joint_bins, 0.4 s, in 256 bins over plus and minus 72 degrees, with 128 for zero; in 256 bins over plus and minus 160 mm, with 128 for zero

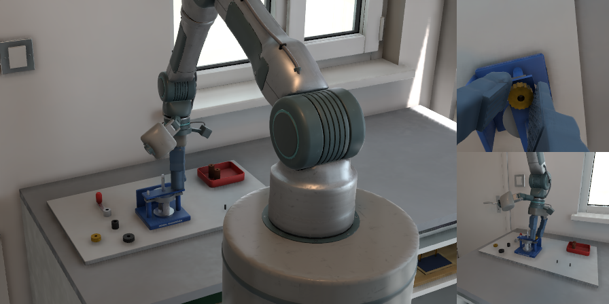R joints 1 59 90 5 39 -67, 599 5 107, -13 6 -99, -87 48 14, 22. Torso joints 370. Base. Camera -915 680 977, 80 -43 -43, -47 -88 1

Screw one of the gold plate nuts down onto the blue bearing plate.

130 126 134 144 115 201 37 128 128 128 128
